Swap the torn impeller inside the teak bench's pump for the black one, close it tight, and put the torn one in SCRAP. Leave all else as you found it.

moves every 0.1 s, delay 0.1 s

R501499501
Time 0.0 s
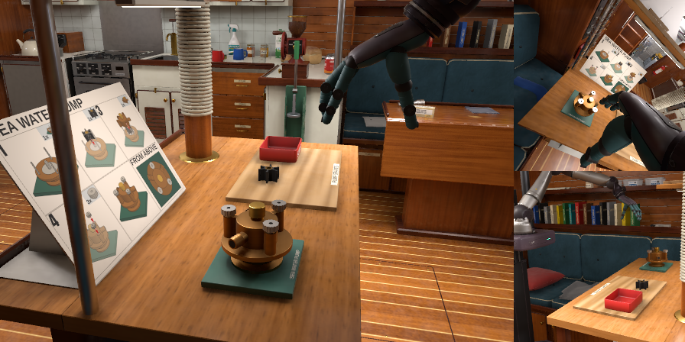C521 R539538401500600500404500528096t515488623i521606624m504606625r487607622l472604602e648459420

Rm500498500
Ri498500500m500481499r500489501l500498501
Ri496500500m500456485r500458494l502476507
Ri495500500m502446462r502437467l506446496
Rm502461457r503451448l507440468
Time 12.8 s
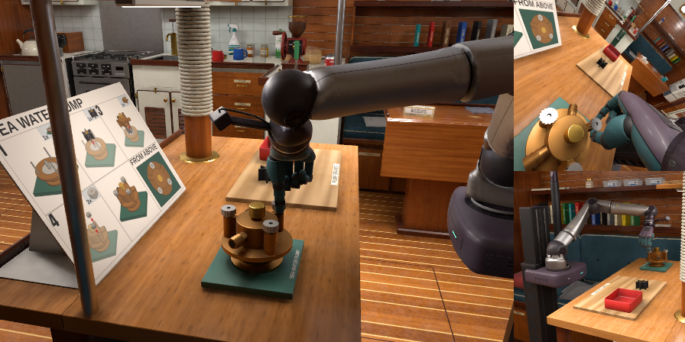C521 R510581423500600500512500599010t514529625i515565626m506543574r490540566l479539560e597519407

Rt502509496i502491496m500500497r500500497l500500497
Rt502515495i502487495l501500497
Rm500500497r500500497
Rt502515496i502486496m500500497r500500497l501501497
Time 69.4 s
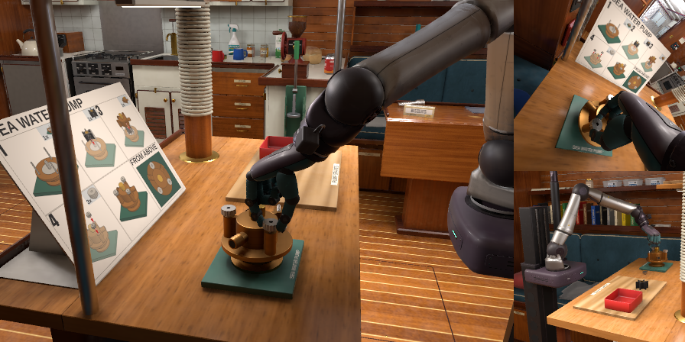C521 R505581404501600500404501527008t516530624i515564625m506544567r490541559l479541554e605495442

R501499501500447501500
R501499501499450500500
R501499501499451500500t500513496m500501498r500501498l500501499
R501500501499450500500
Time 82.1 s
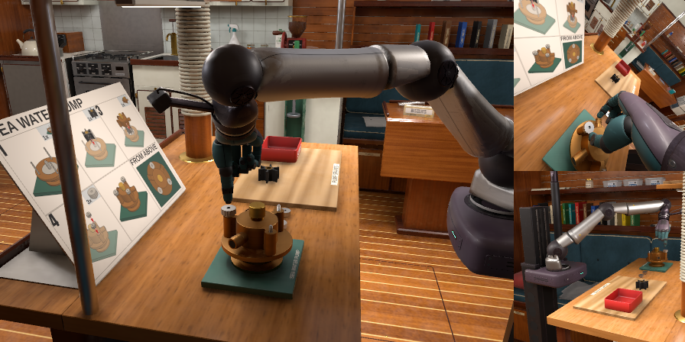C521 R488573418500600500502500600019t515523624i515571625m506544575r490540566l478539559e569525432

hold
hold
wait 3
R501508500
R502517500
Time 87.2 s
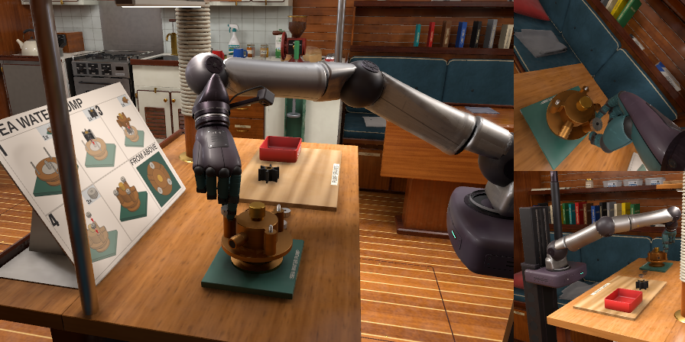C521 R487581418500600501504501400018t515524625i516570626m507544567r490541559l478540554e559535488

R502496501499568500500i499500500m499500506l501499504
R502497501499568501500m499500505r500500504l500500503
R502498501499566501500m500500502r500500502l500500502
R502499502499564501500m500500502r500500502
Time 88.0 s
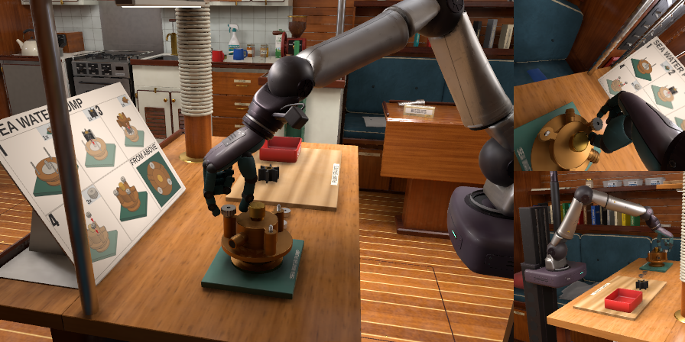C521 R488581418502600500400502501018t514524624i515571626m506543574r490540566l479539560e588500465

R500495502501566502500e496507444
R501496500501568502500e483518449
R501498500501569501500
R501500500501570501500
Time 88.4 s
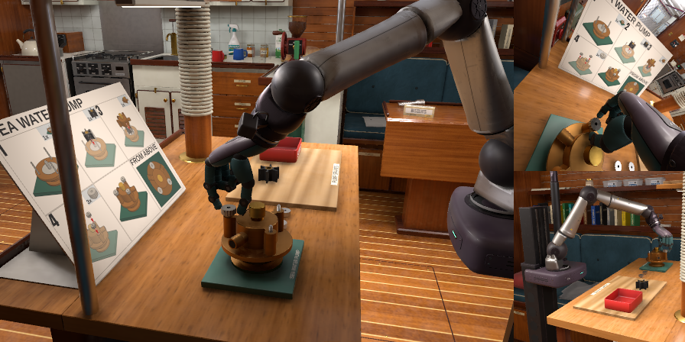C521 R488580418501600499430501572018t515524625i515571626m506543574r490540566l479539560e584504448

R501502500501570500500
R502502499502568500500t500504500i500495500
R503501499502552500500t500508500i501491500
R503500499501530500500t501506499i501493499m500500499r500500499l500500499
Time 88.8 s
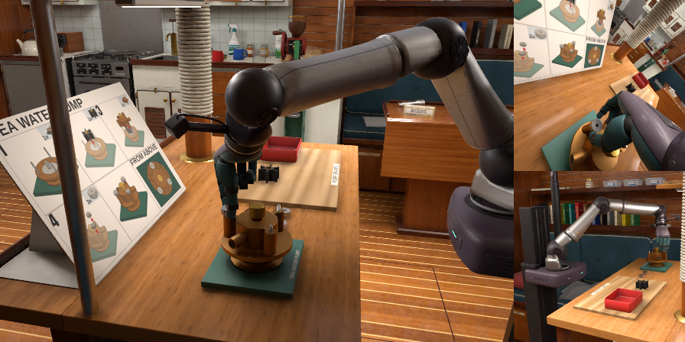C521 R488581418500600500490500600013t515527625i515566626m506543574r490540566l479539560e571521434

R502498501500496500500t501510497i501490497m500500497r500500497l500500497
R501498502500466500500t502514495i502486494
R501498502500445500500i502487495m500500497r500500497l501500497e535450531
R502498501500436501500t501516496i502486496m500500497r500500497
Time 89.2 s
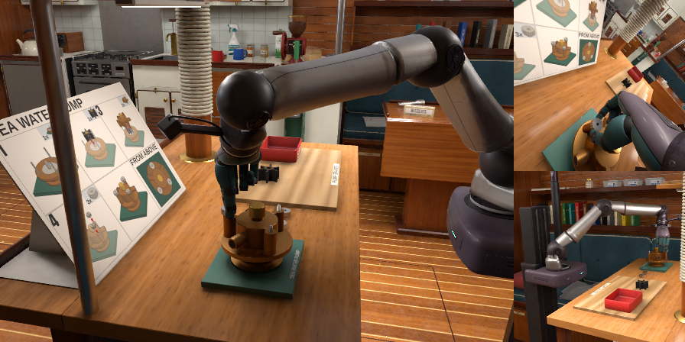C521 R488581418501600500467500594010t515529624i516563624m506544571r490540563l479539556e575515437

R502497501500433501500m500500497l501501498
R502498501500432501500m500500497r500500497l500501498
R502498501500433501500m500500497l500500498
R501498501499435500500m500500497r500501497l500500498e514485552
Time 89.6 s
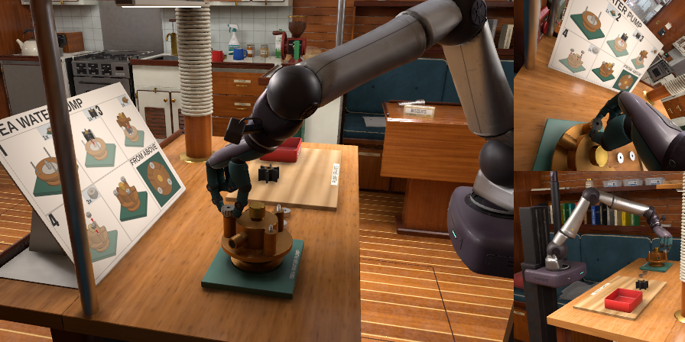C521 R488581418501600500409501542009t516530624i515564625m506544567r490540560l479540554e587502452

R501499501499437500500
R501499501499439500500t500513496m500500497r500501498l500501498
R501499500499440501500e479519568
R501499500499439500500
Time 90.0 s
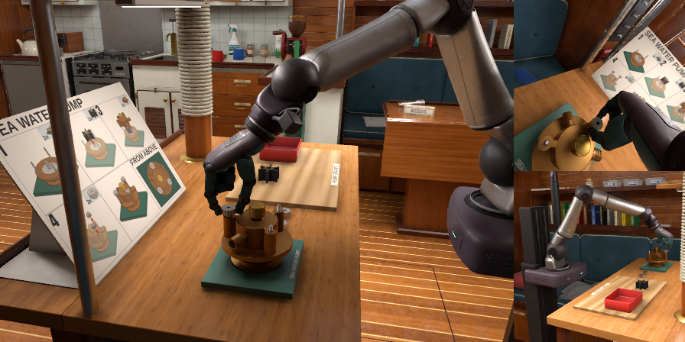C521 R488581418501600501404501471009t515531624i515565625m507544564r490541557l478541551e586502471

R500498501498438500500m500501499r500501499l500501499
R500498501498436500500
R500498501498434500500
R500498501498432499500r499501499
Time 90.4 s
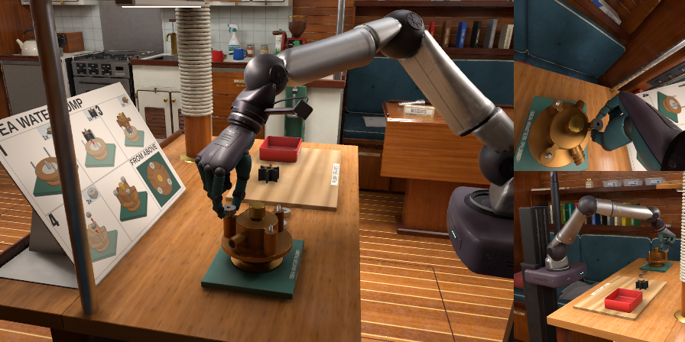C521 R488581418500600502450501413010t514530624i515564625m507545563r490542556l478542551e572520492

R501498501499432499500
R501499501499436499500
R501499500499441499500
R502499500499453499500t500508498i501492498
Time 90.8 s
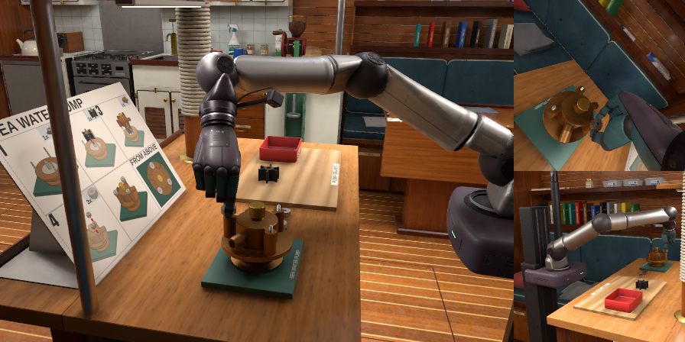C521 R487581418499600500524500403010t515530624i515564625m507545562r490543556l478542551e556539483

R502499500500469499500t500501500i500499500
R503499501501484499500t499498500i500502500
R502499501501494499500t499497500i500504500
Rt499497500i500504500
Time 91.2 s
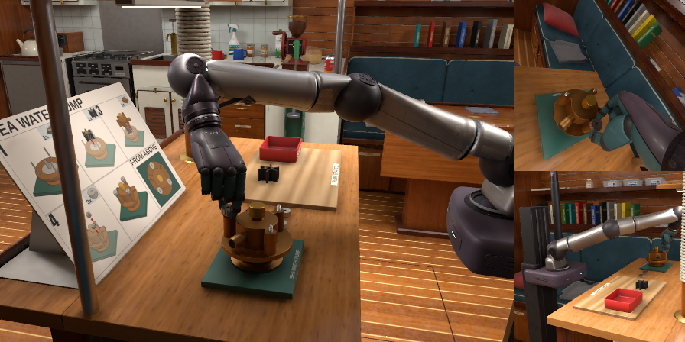C521 R488581418500600500550500414014t515527624i515567625m507545563r490543556l478542551e552544471

hold
Rt500498500m500499503r500499502l500499502
Rm500499506r500499503l500499503
R501499501500508500500m500500506r500498507l501498506
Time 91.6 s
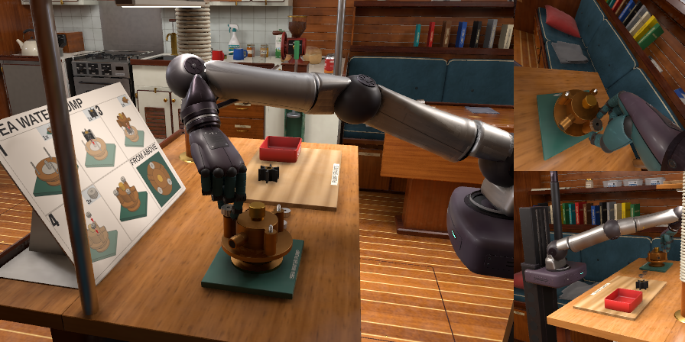C521 R488581418500600500550500414017t515524624i515569626m507544567r490541558l478541553e551545470

R501499501500524500500m500500506l501499504e511488540
R502498502500540500500m500500505l500500502
R502497502500554501500m500499504r500500502l500500502
R503496501500562501500m500500502r500500502
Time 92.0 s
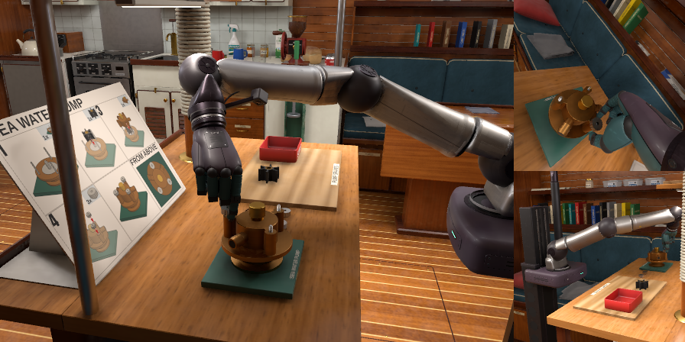C521 R487581418500600501515501401017t515524624i515570626m507543572r490540563l478540557e557538485

R502496501499567501500m500500502r500500502
R503496501499568501500r500500502l501500502
R502497501499567501500
R502498501499565501500
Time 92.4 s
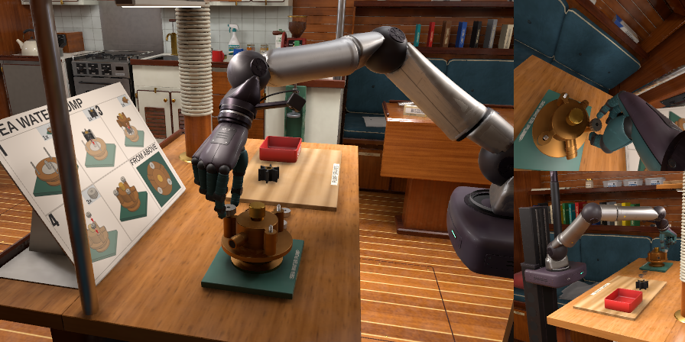C521 R488580418501600501440502420017t515524624i515570626m507543574r490540566l479540559e574516490

R501499501499563501500e544447441
R501498501499561502500
R501496501500561502500l500499500
R501495501500563502500e517487436
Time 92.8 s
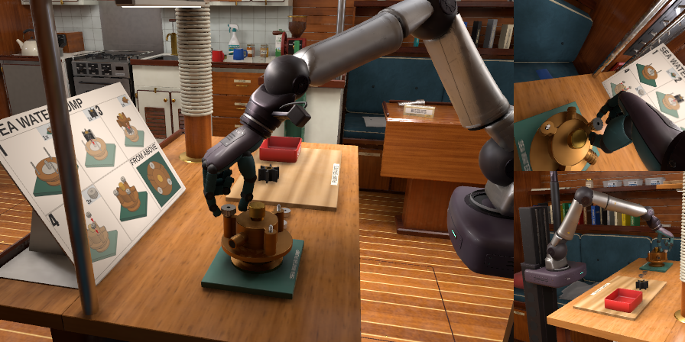C521 R488581418502600500402502480017t515524624i515570626m507543574r490540566l479539559e587501469

R501495501501565502500
R500496502501567502500
R501497500501568501500
R501499500501569501500
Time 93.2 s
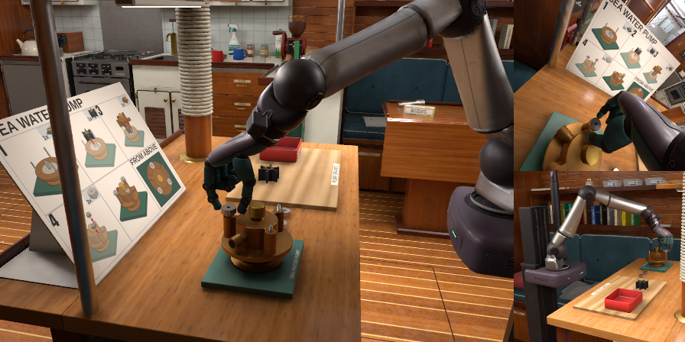C521 R488580418501600498422502563017t515524624i515570626m507543574r490540566l479539559e586503450

R502501499502569500500
R502502499502569500500
R503502499502562500500t500508500i500491500
R503501499501544500500t500503499i500496499
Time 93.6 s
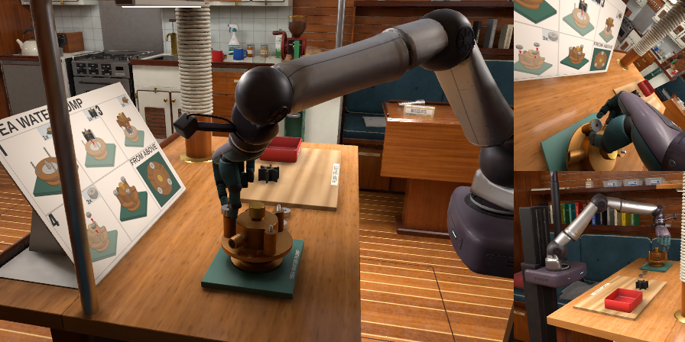C521 R488580418500600499481501598015t515526624i515568626m507543574r490540566l479539559e573518435

R503500499501517500500t500501500i500497500
R502498501500483500500t501501500i501497500e508485510
R502498501500456500500t501508499i501490498m500500498r500500499l500501499
R502498501500440500500t501514497i502485496m500500497r500500497l501500497
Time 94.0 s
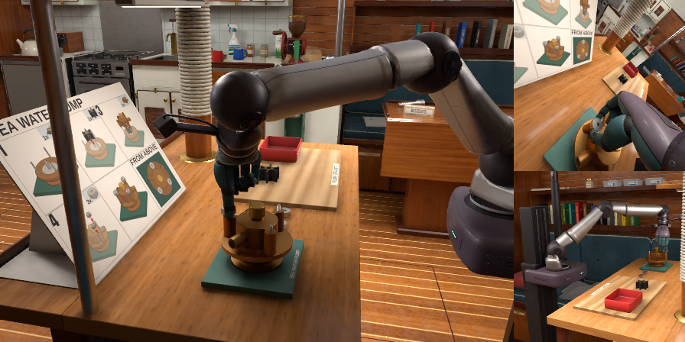C521 R488581418500600500478500598010t516528624i515563626m507543574r490540566l478539559e573517436

R502498501500434500500t501516495i503484494m500500497l501501497
R502499501500432500500t500515495m500500497r500500497
R502499500500432500500t500516495i503484494m500500497r500500497l501500498
R502498500500433501500i502484495m500500497l500500498
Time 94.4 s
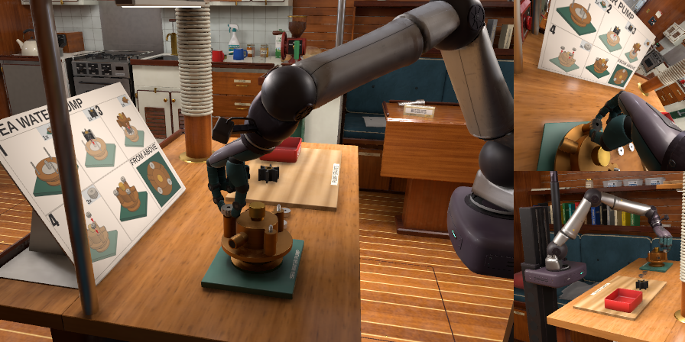C521 R488581418501600500415501553008t516530624i516563625m507543570r490540562l479540556e586503450

R502499500499435501500t499515496m500500497r500500497l500500498e510488553
R502499500499437501500
R501499501499439500500m500500497r500501497l500501498
R501500500499440500500e473525570
